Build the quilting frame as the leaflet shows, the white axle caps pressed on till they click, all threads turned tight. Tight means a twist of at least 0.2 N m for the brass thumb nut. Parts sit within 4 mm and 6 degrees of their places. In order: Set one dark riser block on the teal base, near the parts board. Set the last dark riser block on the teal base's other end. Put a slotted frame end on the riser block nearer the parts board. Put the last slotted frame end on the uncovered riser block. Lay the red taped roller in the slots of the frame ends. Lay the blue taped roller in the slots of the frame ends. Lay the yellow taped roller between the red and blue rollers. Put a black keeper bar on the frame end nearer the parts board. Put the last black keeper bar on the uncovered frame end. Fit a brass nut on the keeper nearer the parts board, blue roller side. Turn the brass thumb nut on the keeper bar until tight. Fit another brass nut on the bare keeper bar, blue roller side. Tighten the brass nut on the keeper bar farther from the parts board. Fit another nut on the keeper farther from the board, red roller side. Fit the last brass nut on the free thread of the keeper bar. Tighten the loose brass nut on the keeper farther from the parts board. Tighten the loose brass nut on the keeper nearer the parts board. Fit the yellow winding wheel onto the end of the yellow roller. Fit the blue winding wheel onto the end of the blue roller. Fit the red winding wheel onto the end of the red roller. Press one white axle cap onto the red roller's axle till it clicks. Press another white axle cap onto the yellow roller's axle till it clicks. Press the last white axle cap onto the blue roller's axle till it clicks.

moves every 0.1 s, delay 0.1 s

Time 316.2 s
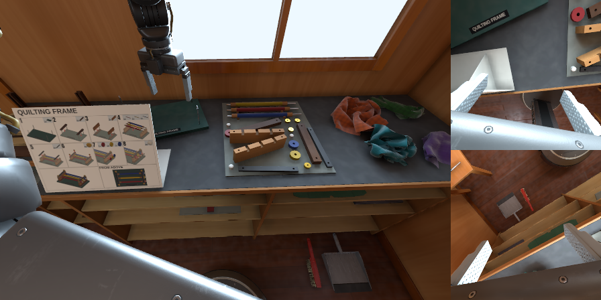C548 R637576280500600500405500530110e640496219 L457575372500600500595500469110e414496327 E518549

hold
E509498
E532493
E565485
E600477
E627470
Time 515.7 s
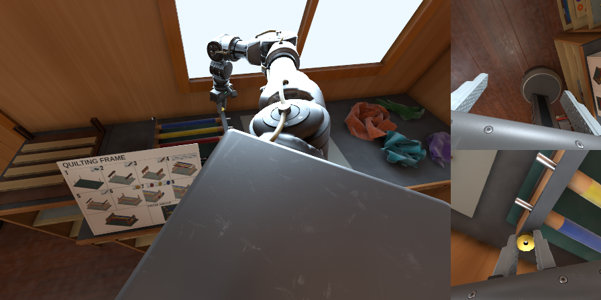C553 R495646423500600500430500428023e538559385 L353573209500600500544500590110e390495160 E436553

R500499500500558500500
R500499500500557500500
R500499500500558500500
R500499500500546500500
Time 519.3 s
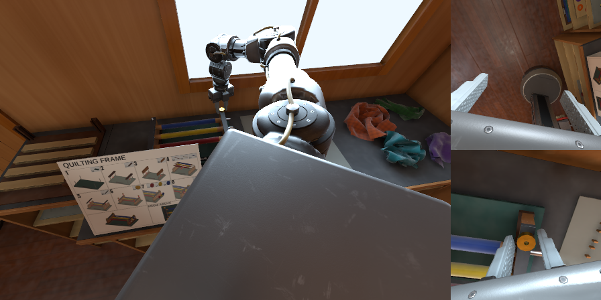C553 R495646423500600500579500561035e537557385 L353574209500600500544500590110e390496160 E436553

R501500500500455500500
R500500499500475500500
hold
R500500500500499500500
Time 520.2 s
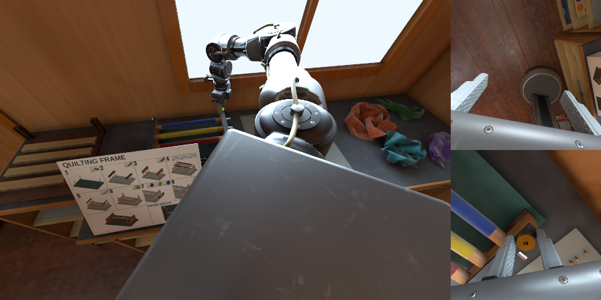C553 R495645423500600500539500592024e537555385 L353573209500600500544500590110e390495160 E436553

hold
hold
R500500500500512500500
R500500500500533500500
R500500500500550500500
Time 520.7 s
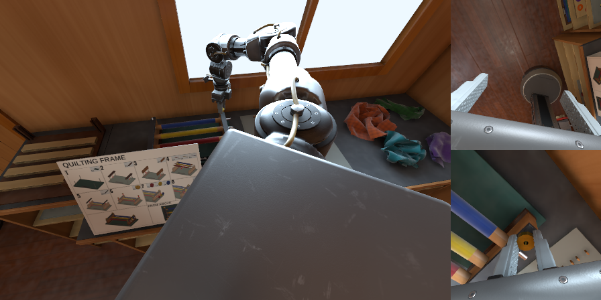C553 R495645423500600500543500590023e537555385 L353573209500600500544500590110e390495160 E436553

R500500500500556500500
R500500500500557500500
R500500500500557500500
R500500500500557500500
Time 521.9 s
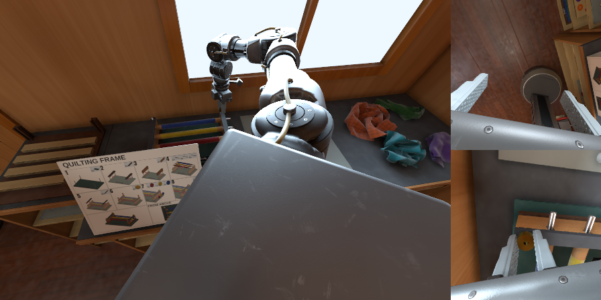C553 R495645423500600500539500408023e538558385 L353573209500600500544500590110e390495160 E436553

R499500500500557500500
R499500500500557500500
R499500500500557500500
R499500500500557500500e498499501
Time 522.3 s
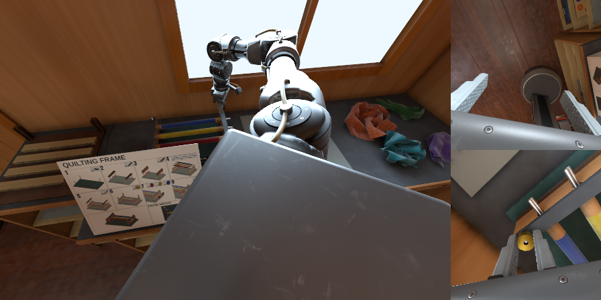C553 R495645423500600500453500412023e538559385 L353573209500600500544500590110e390495160 E436553

R499500500500557500500
R499500501500557500500
R499499501500557500500
R500499501500558500500
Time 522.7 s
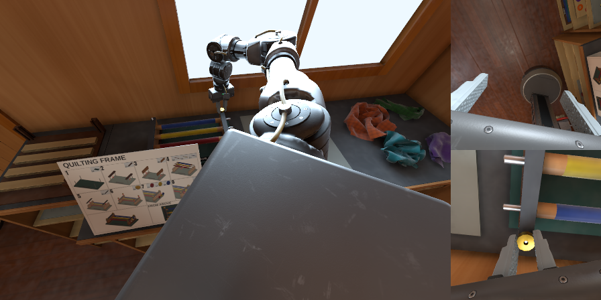C553 R495646423500600500408500461023e538559385 L353574209500600500544500590110e390496160 E436553

R500499501500557500500
R500499501500546500500
R500499501500525500500
hold
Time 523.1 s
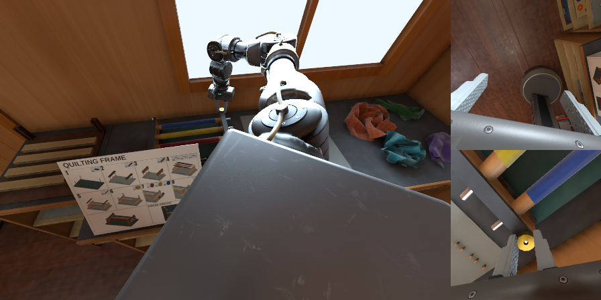C553 R495646423500600500406500533023e538560385 L353574209500600500544500590110e390496160 E436553

hold
hold
R500499501500500500512
hold
hold
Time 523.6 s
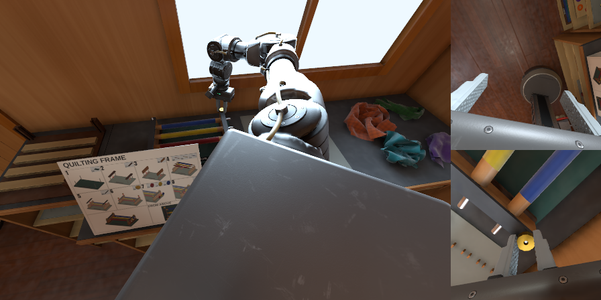C553 R495646423500600500408500540023e538561385 L353574209500600500544500590110e390496160 E436553

hold
hold
hold
R500500499500488500500
R500500499500467500500
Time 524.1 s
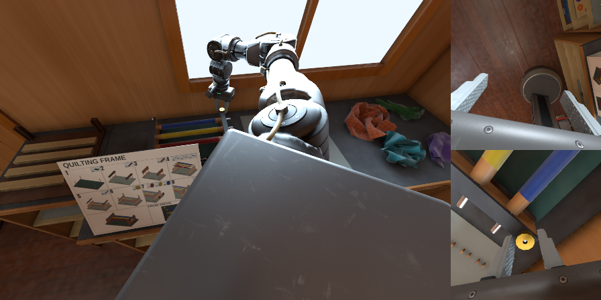C553 R495646423500600500408500540035e538561385 L353574209500600500544500590110e390496160 E436553

R500500500500450500500
R500500500500444500500
R500500500500443500500
R500500500500443500500e500495500
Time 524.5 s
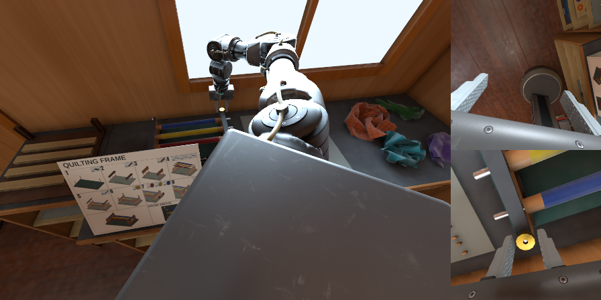C553 R495646423500600500403500475035e538560385 L353574209500600500544500590110e390496160 E436553

R500499500500443500500
R500499500500443500500
R500500499500442500500
R500500500500442500500
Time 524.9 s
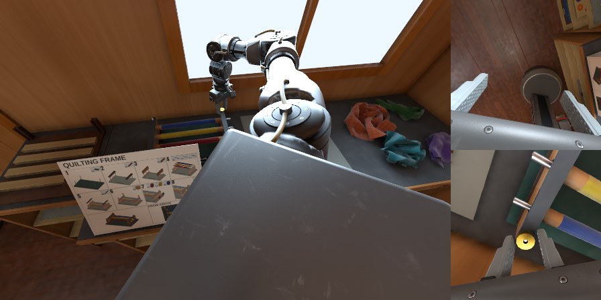C553 R495646423500600500449500414035e538559385 L353574209500600500544500590110e390496160 E436553

R500500500500442500500
R500500500500443500500
R500500500500443500500
R500499500500443500500
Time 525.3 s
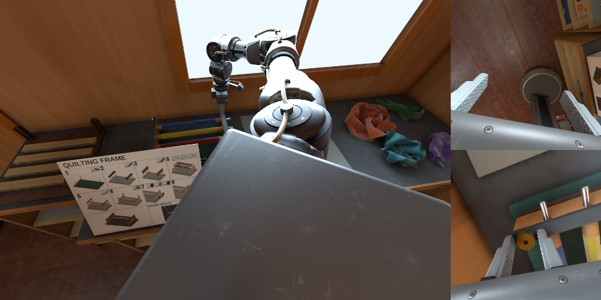C553 R495646423500600500516500401035e538559385 L353574209500600500544500590110e390496160 E436553

R500499500500442500500
R500500500500443500500e499495501
R500500500500443500500
R501500500500443500500
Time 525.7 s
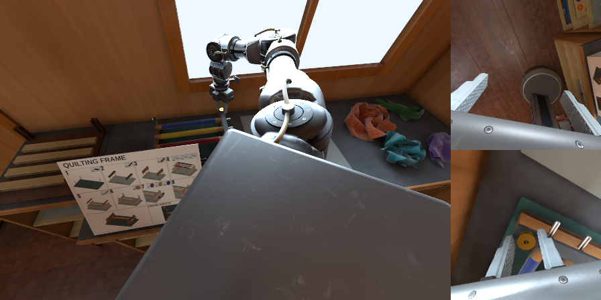C553 R495645423500600500586500450035e537557385 L353573209500600500544500590110e390496160 E436553

R501500499500443500500
R500500500500443500500
R499499500500443500500
R500500500500443500500
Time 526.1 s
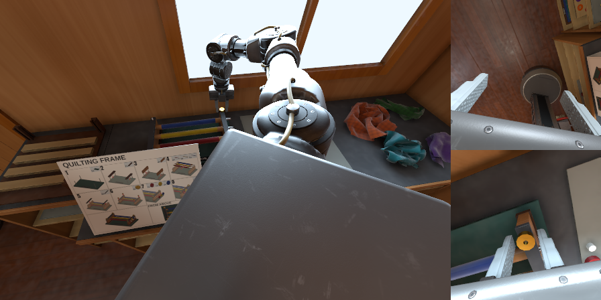C553 R495645423500600500597500525035e537556385 L353573209500600500544500590110e390495160 E436553

R500500499500442500500
R500500500500442500500
R500499500500455500500
R500500500500476500500
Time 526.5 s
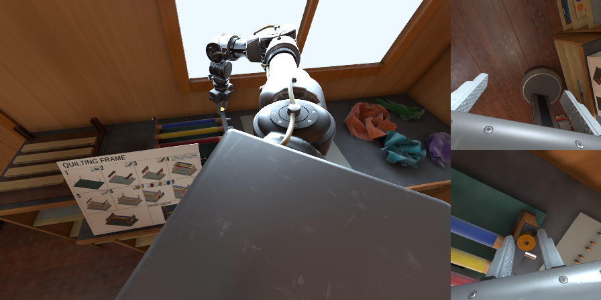C553 R495645423500600500551500586035e537556385 L353573209500600500544500590110e390495160 E436553

hold
R500500500
hold
R500499500500500500465
hold
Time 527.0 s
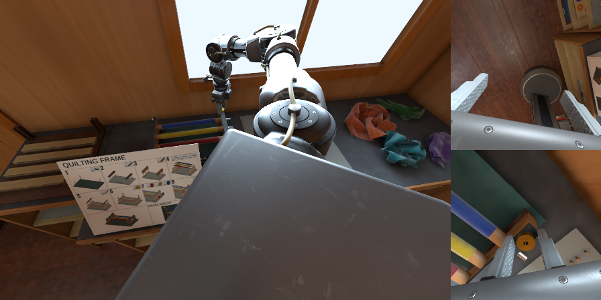C553 R495645423500600500540500592035e537556385 L353573209500600500544500590110e390495160 E436553

hold
hold
hold
hold
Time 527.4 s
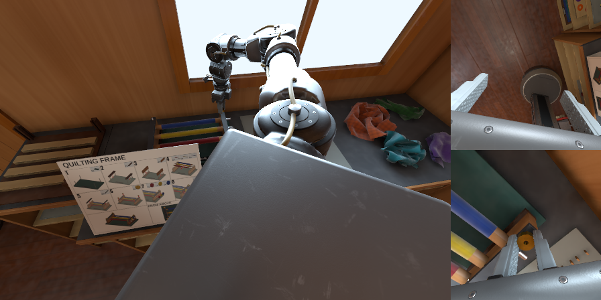C553 R495645423500600500539500592023e537556385 L353573209500600500544500590110e390495160 E436553

R500500500500513500500
R500500500500535500500e499498501
R500500500500553500500
R500500500500560500500
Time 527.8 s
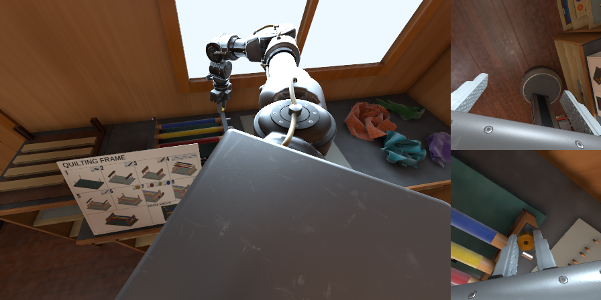C553 R495645423500600500565500576023e537555385 L353573209500600500544500590110e390495160 E436553

R500500500500560500500
R500500500500561500500
R500500499500561500500
R500500499500561500500
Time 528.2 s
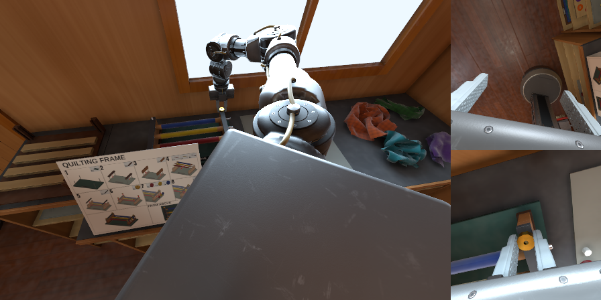C553 R495645423500600500600500504023e537556385 L353573209500600500544500590110e390495160 E436553

R500500499500560500500
R500500499500561500500
R500500500500561500500e500499500
R499500500500562500500
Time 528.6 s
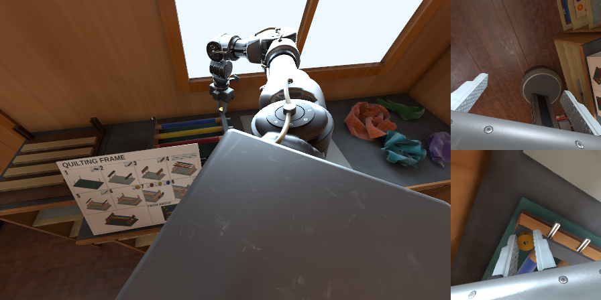C553 R495645423500600500562500421023e538557385 L353573209500600500544500590110e390495160 E436553

R499500500500561500500
R499500500500561500500
R499500500500560500500
R499500500500560500500
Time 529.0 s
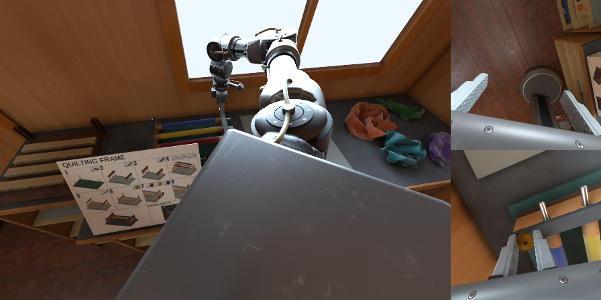C553 R495645423500600500483500401023e538558385 L353573209500600500544500590110e390495160 E436553

R499500500500560500500
R499500500500561500500
R499499501500561500500
R499499501500561500500
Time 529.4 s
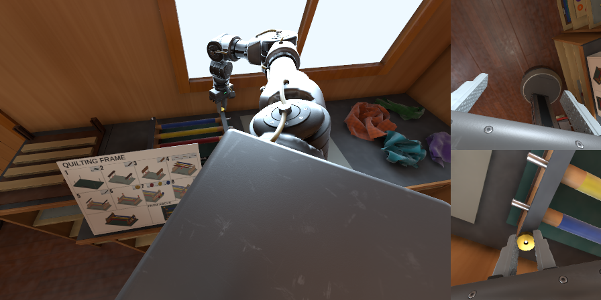C553 R495645423500600500422500438023e538559385 L353573209500600500544500590110e390495160 E436553

R499499501500549500500
R500499501500527500500
hold
hold
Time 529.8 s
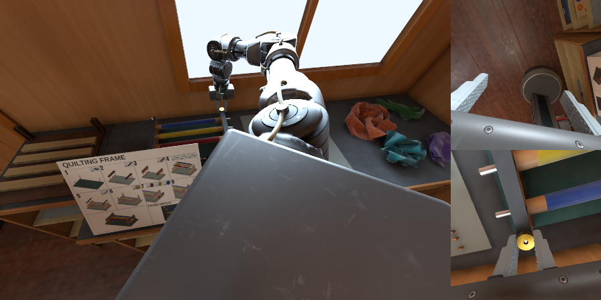C553 R495645423500600500401500485023e538560385 L353573209500600500544500590110e390495160 E436553

hold
R500499500501502500514
hold
hold
hold
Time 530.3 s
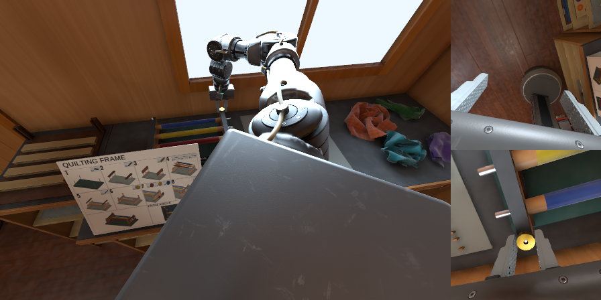C553 R495645423500600500401500486034e538560385 L353573209500600500544500590110e390495160 E436553

R500500500
hold
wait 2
R500490500e500494501
R501481500500499500500e502490501
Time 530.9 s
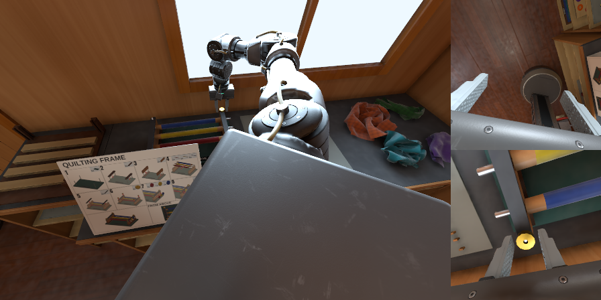C553 R495645423500600500401500487037e538560385 L353573209500600500544500590110e390495160 E436553

R505474500500497500500e507487500
R510475499500495500500e511486500
R513474500500495500500e511482499 Le500501500
R517478501500493500500e513481498 Le500500500
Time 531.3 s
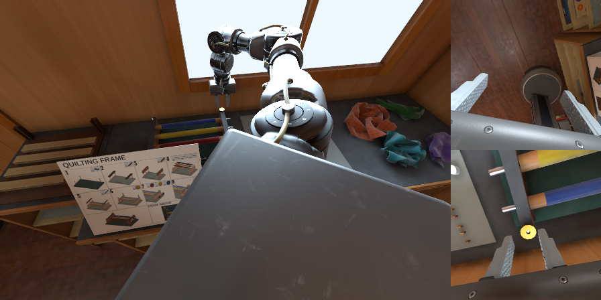C553 R497635423500600500401500483037e542553385 L353573209500600500544500590110e391495160 E436553

R528487501499487500500e521488495
R538497501499482500500
R544504500500480500500
R545507500500479500500
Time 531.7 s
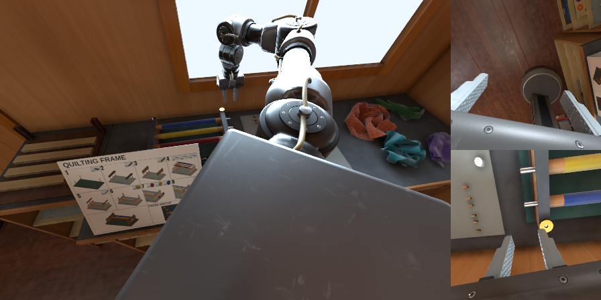C553 R509631423500600500406500465037e553551382 L353573209500600500544500590110e391496160 E436553

R545508499500479500500
R543508498500479500500
R543509496500479500500
R542510495500479500500
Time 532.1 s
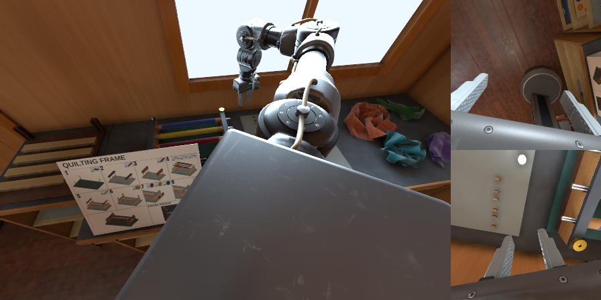C553 R524634423500600500418499442037e562551378 L353573209500600500544500590110e390496160 E436553

R543511494500479500500
R543511494500479500500
R542511493500479500500e524501486
R542511492500479500500e523500484
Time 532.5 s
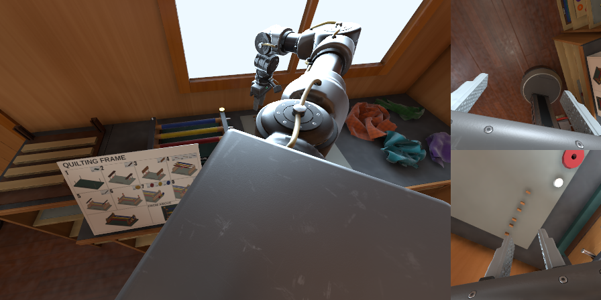C553 R541639421499600500438499421037e572551373 L353573209500600500544500590110e390496160 E436553

R541511490501479500500e524500483
R542512489501479499500
R540513488500479500500
R542513487500479500500
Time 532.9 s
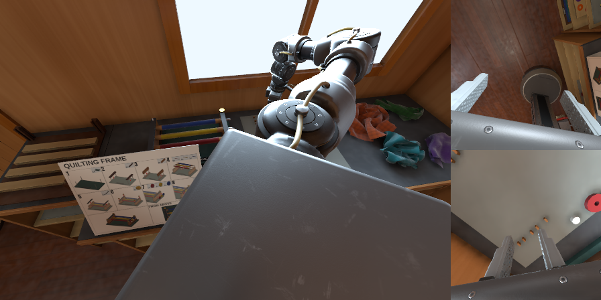C553 R560646417500600500467500406037e583552365 L353575209500600500544500590110e390496159 E436553

R541512487500479500500
R541513486500479500500
R539513485500479500500
R540514484500479500500
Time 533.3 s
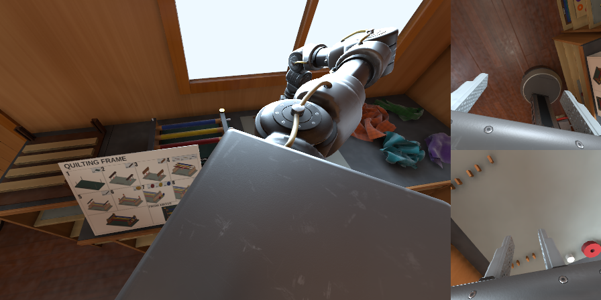C553 R574650412500600500492500400037e588550361 L353575209500600500544500590110e390496159 E436553

R540514482500479500500e514498486
R539514482500479500500e514501486
R540515480500479500500
R538516481500480500500
